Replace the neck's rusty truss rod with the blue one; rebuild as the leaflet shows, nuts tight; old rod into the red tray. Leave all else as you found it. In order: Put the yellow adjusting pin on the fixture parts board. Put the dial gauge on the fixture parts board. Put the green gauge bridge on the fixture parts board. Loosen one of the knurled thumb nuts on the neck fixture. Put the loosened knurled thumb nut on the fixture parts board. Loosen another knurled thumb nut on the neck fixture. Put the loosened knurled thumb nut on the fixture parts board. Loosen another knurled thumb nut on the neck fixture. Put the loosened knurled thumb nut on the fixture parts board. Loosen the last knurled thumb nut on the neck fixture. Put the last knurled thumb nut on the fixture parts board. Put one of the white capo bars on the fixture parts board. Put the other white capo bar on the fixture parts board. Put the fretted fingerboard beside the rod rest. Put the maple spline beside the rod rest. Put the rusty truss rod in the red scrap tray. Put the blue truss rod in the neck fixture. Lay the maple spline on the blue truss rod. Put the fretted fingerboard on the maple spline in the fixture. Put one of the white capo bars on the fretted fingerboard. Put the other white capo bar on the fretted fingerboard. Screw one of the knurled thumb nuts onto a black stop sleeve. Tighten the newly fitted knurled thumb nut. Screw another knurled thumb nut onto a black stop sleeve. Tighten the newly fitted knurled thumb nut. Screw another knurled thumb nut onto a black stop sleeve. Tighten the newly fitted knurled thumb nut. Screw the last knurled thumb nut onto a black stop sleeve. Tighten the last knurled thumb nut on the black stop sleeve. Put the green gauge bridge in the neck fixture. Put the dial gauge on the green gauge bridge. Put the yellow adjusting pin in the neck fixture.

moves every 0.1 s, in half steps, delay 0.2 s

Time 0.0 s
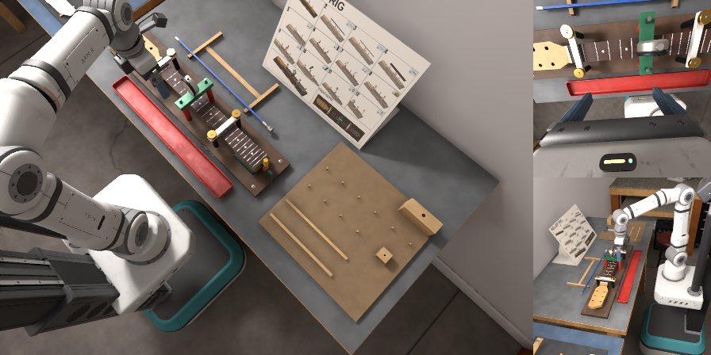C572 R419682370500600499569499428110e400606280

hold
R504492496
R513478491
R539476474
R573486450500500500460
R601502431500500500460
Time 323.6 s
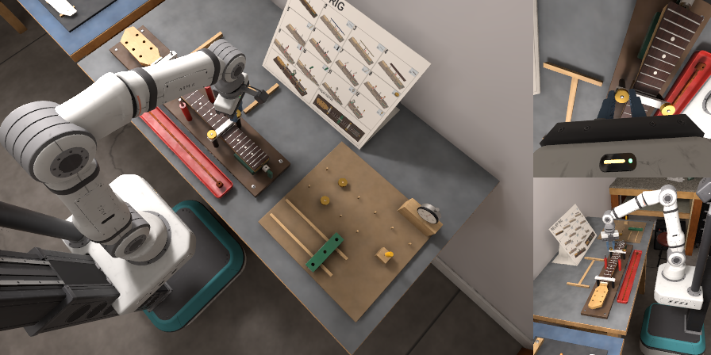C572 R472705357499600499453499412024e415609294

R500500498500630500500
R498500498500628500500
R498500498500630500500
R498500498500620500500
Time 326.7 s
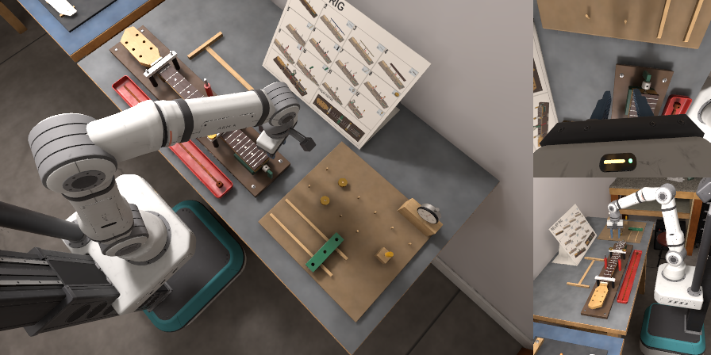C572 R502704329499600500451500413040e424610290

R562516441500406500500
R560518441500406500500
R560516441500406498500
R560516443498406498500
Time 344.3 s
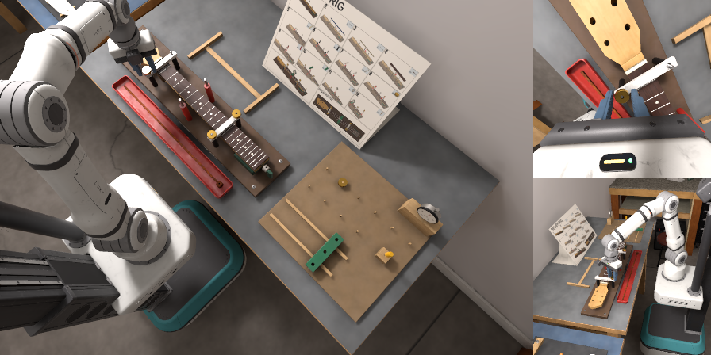C572 R405704394500600499593500537032e401611308

R500500500500374500500
R500500500500372500500
R500500500500372500500
R500500500500374500500
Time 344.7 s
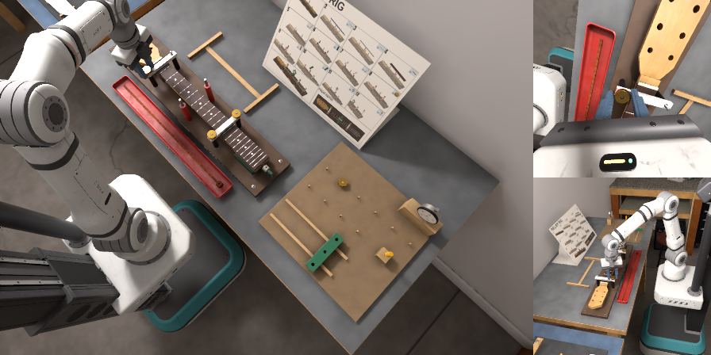C572 R405704394500600499529501596032e401611308

R500500500500374500500
R500498500502382500468
R500498500502422500500
R500500500500474500500
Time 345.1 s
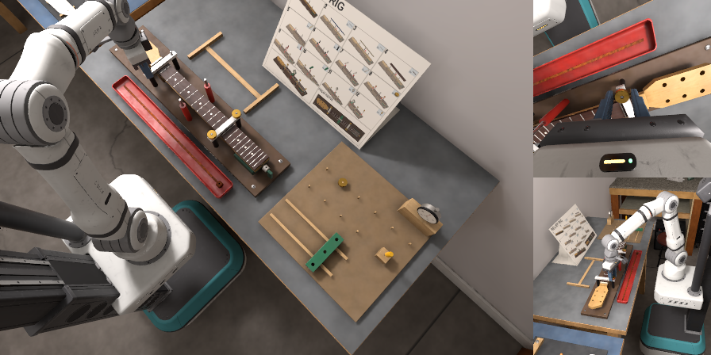C572 R405704394500600499443501582032e401611308

R500500500500542500500
R500502500500594500500
R500502500500622500500
R500502500500626500500
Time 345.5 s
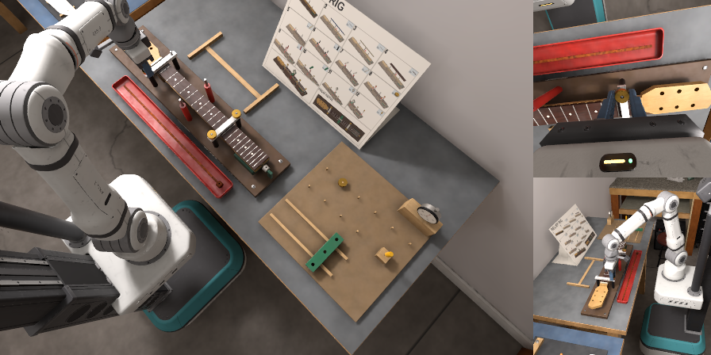C572 R405704394500600500441501581025e401611308

R500502500500626500500
R500502500500626500500
R500502500500628500500
R500502500500628500500
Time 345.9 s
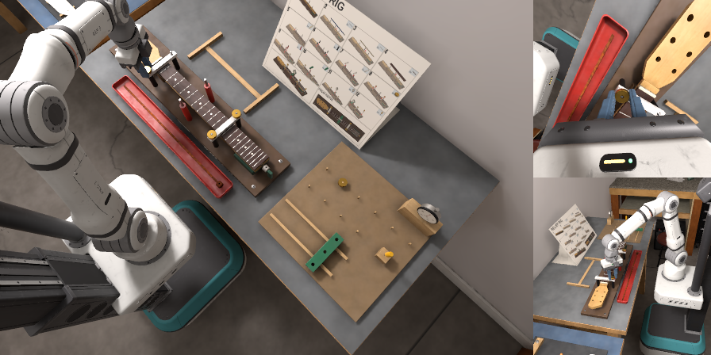C572 R405704394501600499525501597025e401611308

R500502500500628500500
R500502500500626500500
R500502500500626500500
R500502500500628500500
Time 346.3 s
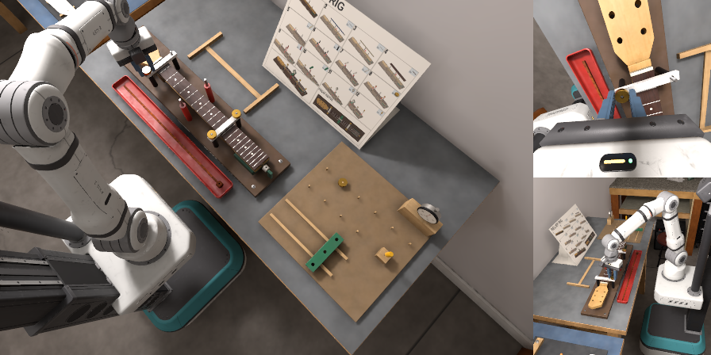C572 R405704394500600499592500540025e401611308

R500502500500628500500
R500502500500628500500
R500502500500626500500
R500502500500626500500
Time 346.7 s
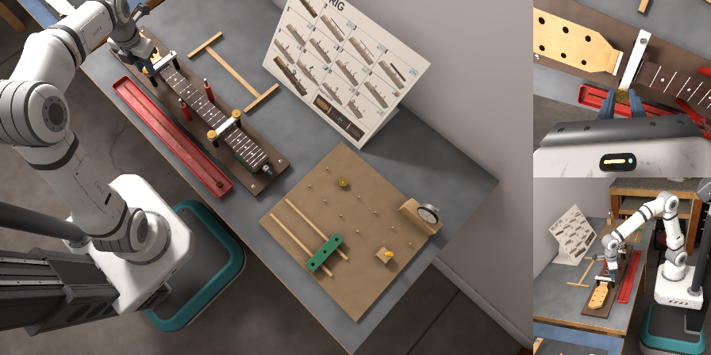C572 R405704394500600499589499454025e401611308

R500502500500626500500
R500502500500628500500
R500502500500628500500
R500502500500626500500
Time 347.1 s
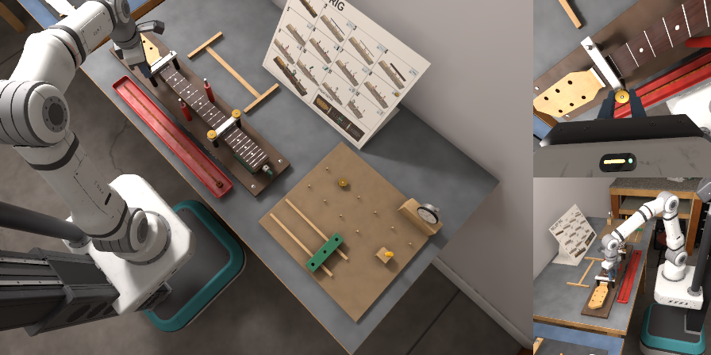C572 R405704394500600499519499402025e401611308

R500502500500626500500
R500502500500626500500
R500502500500628500500
R500502500500620500510
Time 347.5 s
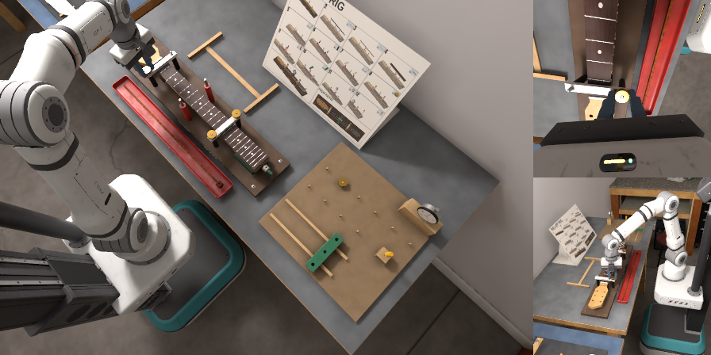C572 R405704394500600500435500424025e401611308

R500502500500578500507
R500502500500526500500
R500500500500458500500
R500500500500406500500
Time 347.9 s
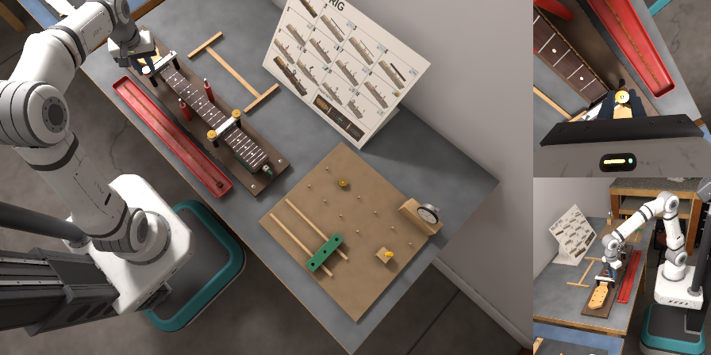C572 R405704394500600500402500481030e401611308

R500498500500380500500
R500500500500374500500
R500500500500372500500
R500500500500372500500
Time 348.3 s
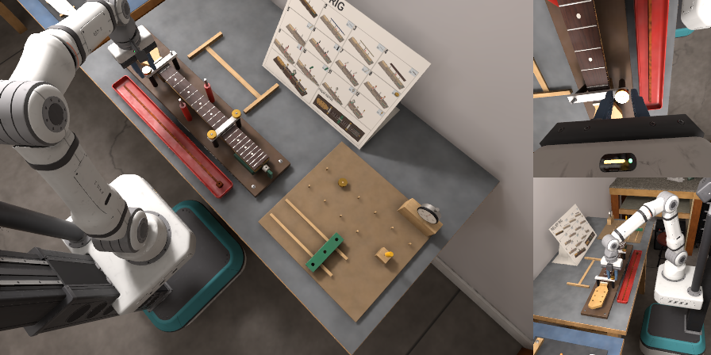C572 R405704394500600499432500426032e401611308

R500500500500374500500
R500500500500374500500
R500500500500374500500
R500500500500374500500
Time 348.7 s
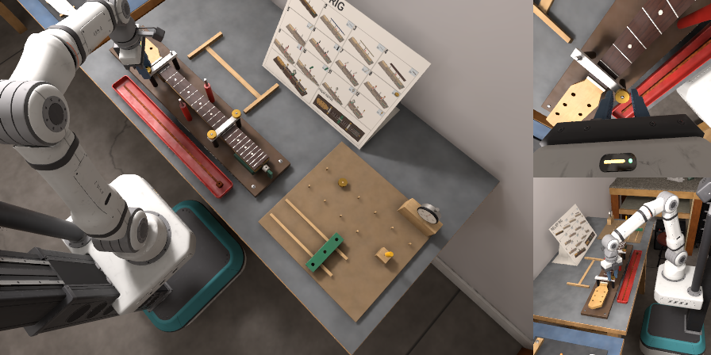C572 R405704394500600499516499401032e401611308

R500498500500374500500
R500498498500374500500
R500500500500374500500
R500500500500372500500
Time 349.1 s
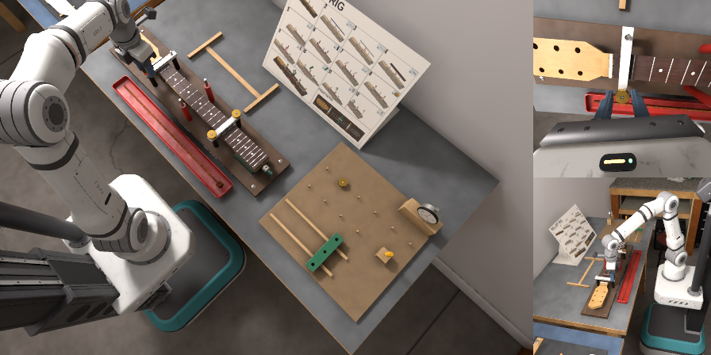C572 R405704394500600499587500451032e401611308

R500500500500372500500
R500500500500374500500
R500500500500374500500
R500500500500374500500
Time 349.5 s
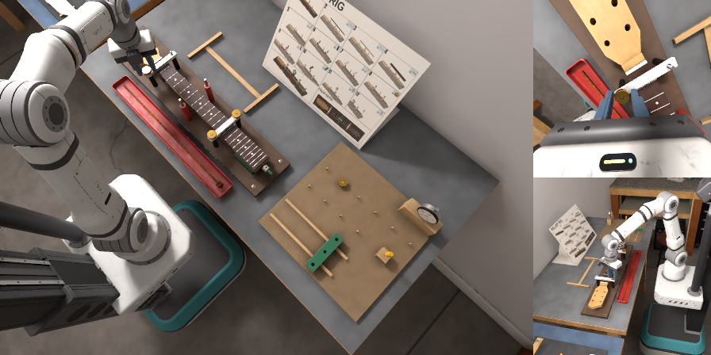C572 R405704394500600499593500538032e401611308

R500500498502374500500
R500500500502374500500
R500498500500374500500
R500498500500374498500
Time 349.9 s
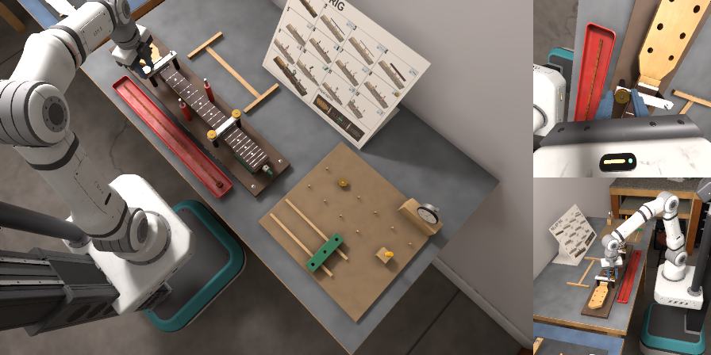C572 R405705394500600500529500596032e401611308

R500500500500372500500
R500500500500380500468
R500500500500422500500
R500500500500466500500
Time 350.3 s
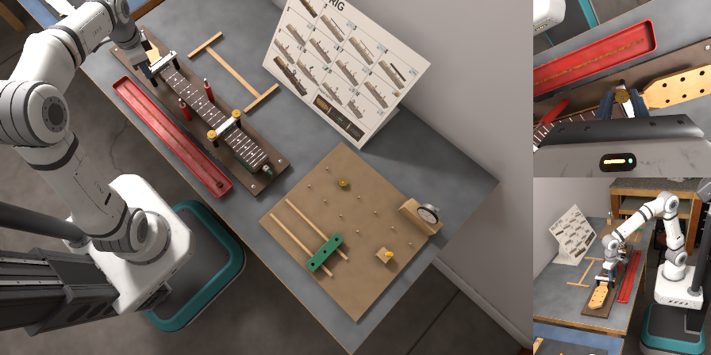C572 R405704394500600499443501582032e401611308

hold
hold
hold
hold
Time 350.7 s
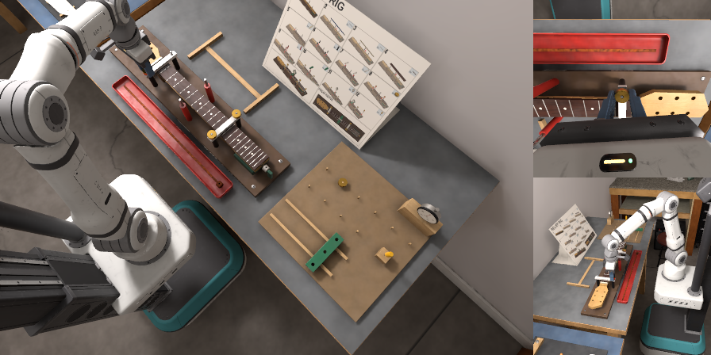C572 R405704394500600499425501566024e401611308

hold
R498500500500550500500
R498500500500600500500
R498500500500624500500
R498500500500626500500
R498500500500628500500
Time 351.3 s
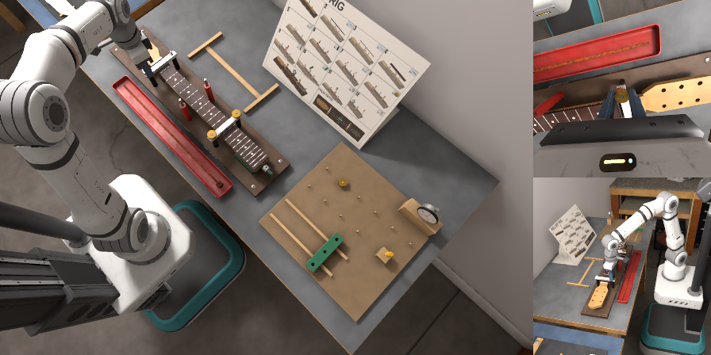C572 R405704394500600499450501587024e401611308

R498500500500628500500
R498500500500628500500
R498500500500628500500
R498500500500628500500
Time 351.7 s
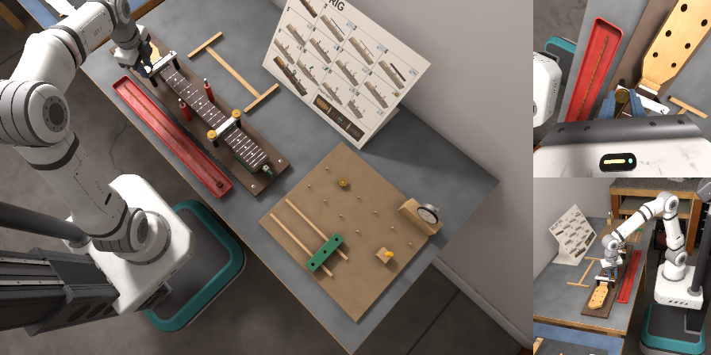C572 R405704394500600499536501593024e401611308

R498500500500628500500
R498500500500626500500
R500500502500626500500
R500500502500626500500
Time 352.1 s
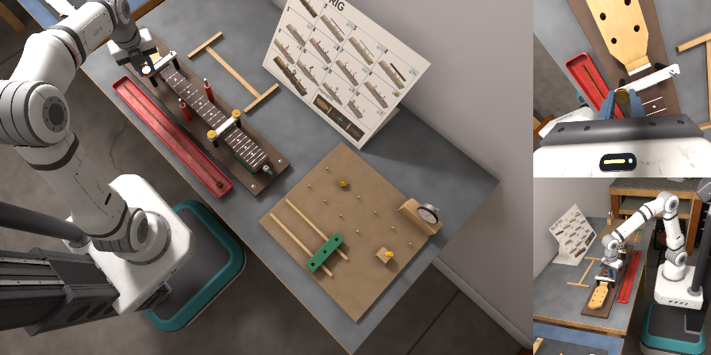C572 R405704394500600499596500529024e401611308

R500500502500628500500
R500500502500626500500
R500500500500626500500
R500500500500626500500
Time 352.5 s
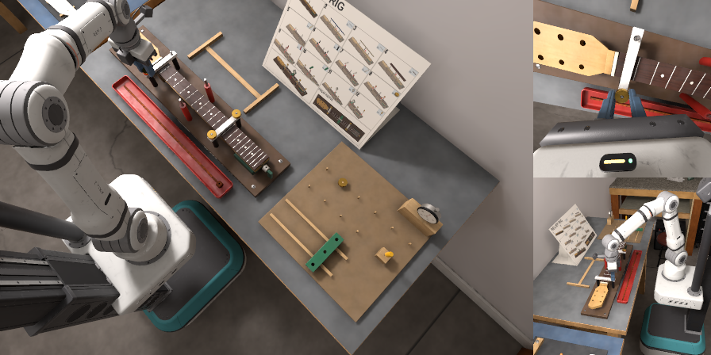C572 R405705394500600499583500444024e401611308

R500500500500628500500
R500500500500628500500
R500500500500626500500
R500500500500626500500
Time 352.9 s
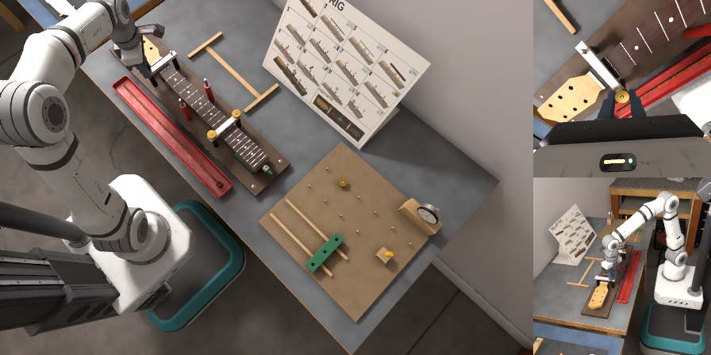C572 R405705394500600500508500400024e401611308

R500500500500626500500
R500500500500626500500
R500500500500620500510
R500500500500580500508
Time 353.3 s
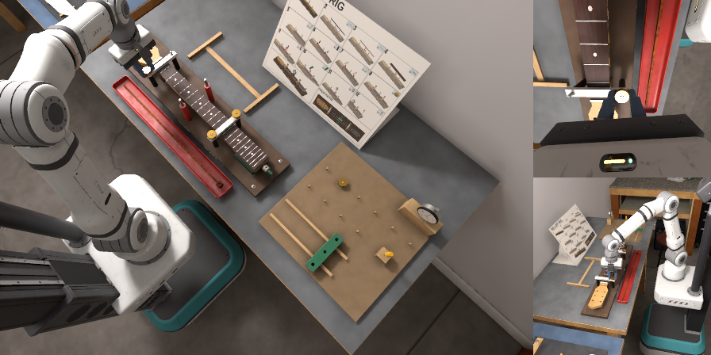C572 R405705394500600500427500432024e401611308

R500500500500526500500
R500500498500458500500
R500500498500406500500
R500498500500378500500
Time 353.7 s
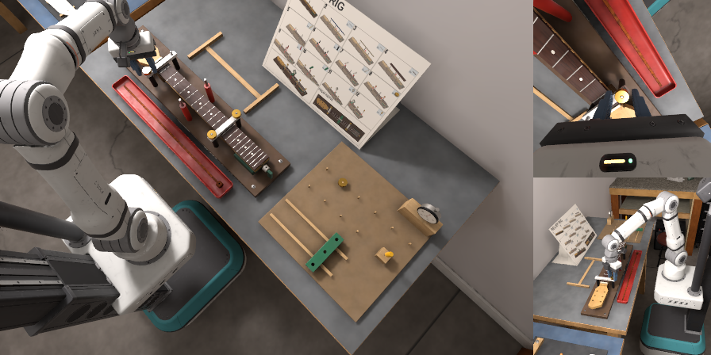C572 R405705394500600499402500481034e401611308

R500498500500374500500
R500500500500374500500
R500500500500374500500
R500500500500372500500
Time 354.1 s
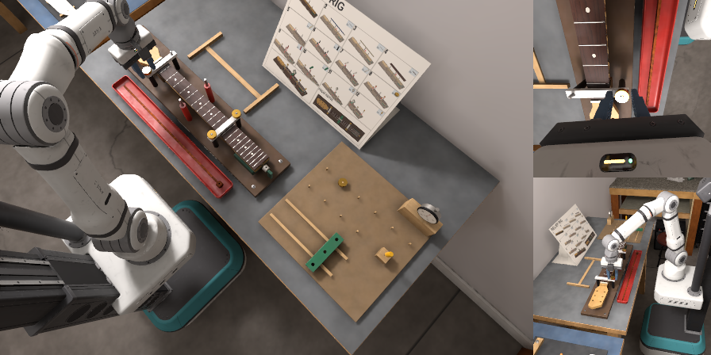C572 R405705394500600500441500419032e401611308

R500500500500374500500
R500500500500374500500
R500498500500374500500
R500500500500372500500
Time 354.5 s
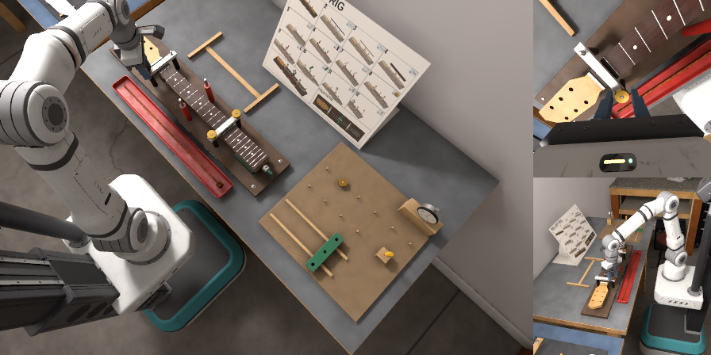C572 R405705394500600500527500404032e401611308

R500500500500374500500
R500500500500374498500
R500498500500374498500
R500498500500372500500
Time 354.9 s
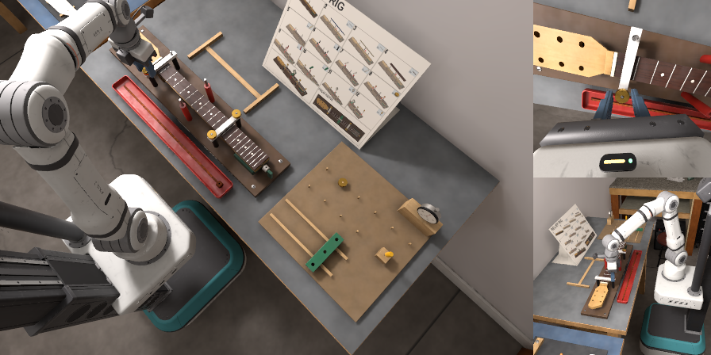C572 R405705394500600500592500461032e401611308

R500500500498374500500
R500500500500374500500
R500500500500374500500
R500500498500374500500
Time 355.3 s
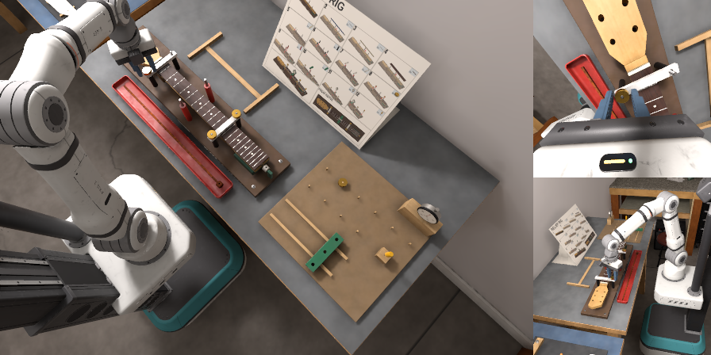C572 R405705394500600499588500547032e401611308

R500500500500374500500
R500500500500372500500
R500500500500372500500
R500500500500374500500
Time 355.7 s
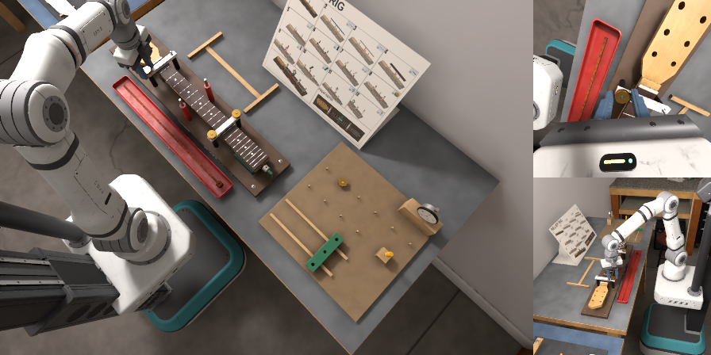C572 R405705394500600499518501598032e401611308

R500500500502374500500
R500500500502374500500
R500500500500382500468
R500498500500422500500
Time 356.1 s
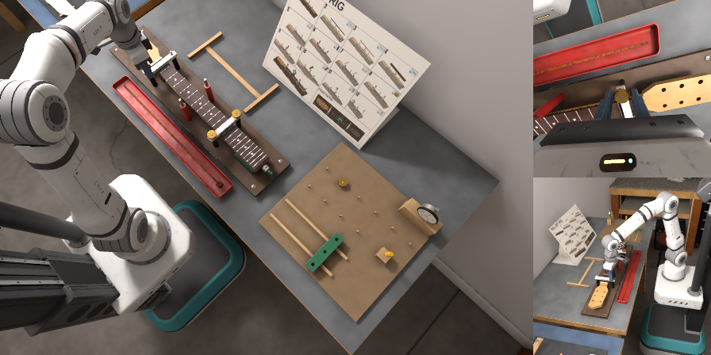C572 R405705394500600499434501575032e401611308

R500498500500474500500
R500500498500542500500
R500500500500594500500
R500500500500622500500
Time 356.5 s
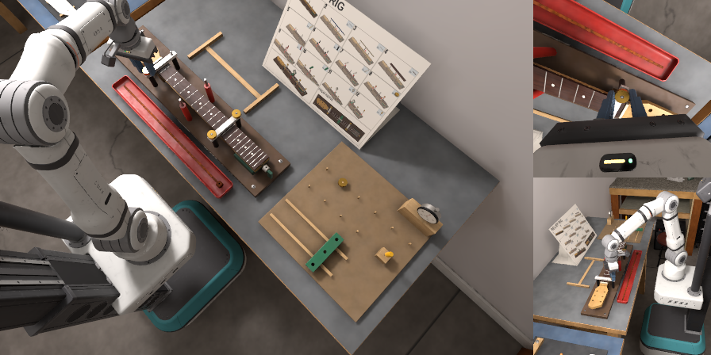C572 R405705394500600499404500529025e401611308

R500500500500628500500
R498500500500626500500
R498500500500626500500
R498500500500626500500
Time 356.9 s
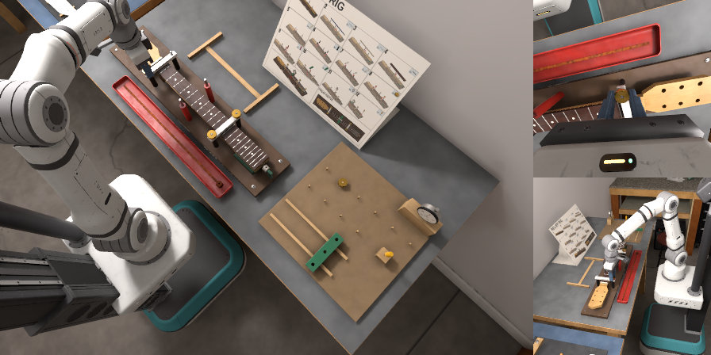C572 R405705394500600499450501587025e401611308

R498500500500628500500
R498500500500628500500
R498500500500626500500
R498500500500626500500
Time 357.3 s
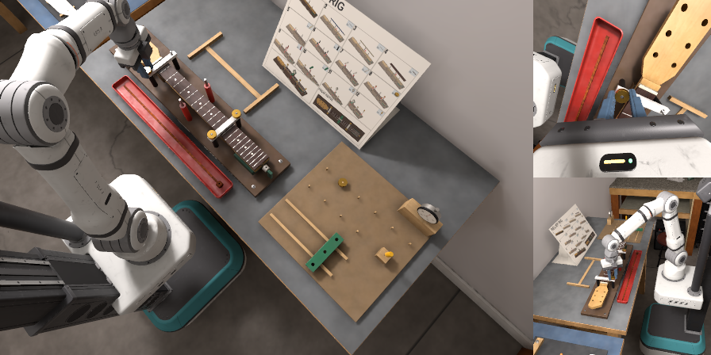C572 R405705394500600499536501593025e401611308

R498500500500626500500
R498500500500626500500
R500500500500626500500
R500500500500628500500
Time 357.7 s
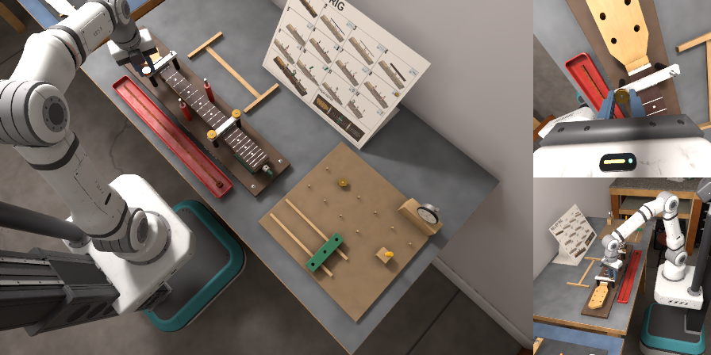C572 R405705394500600499595500530025e401611308

R500500500500628500500
R500500500500626500500
R500500500500626500500
R500500500500628500500
